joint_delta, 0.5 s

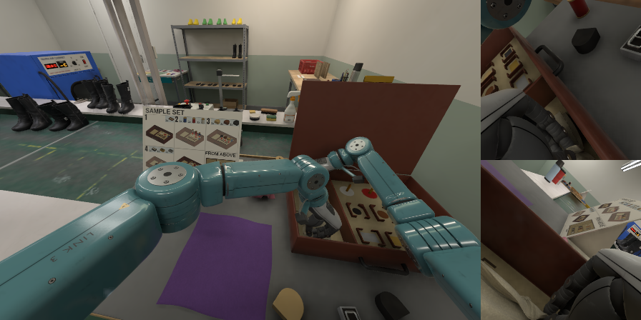R joints 62 28 -25 54 84 -86 -72, 600 -236 38, 4 20 -98, 23 95 20, 0, tips 15 36 124, 22 48 125, 4 48 125. L joints 89 -18 -93 59 93 -62 -24, 404 -207 38, 3 20 -98, 16 97 20, 0, tips 15 -42 122, 20 -55 125, 4 -54 124. Torso joints 292. Base. Head 0 37. Camera 161 0 490, 80 0 -60, 0 -100 0

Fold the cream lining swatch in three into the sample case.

R500500500500500500500505t500501500i499509500m500510500 L500503500504499500501501t501493498i500507498m500501499 E500500
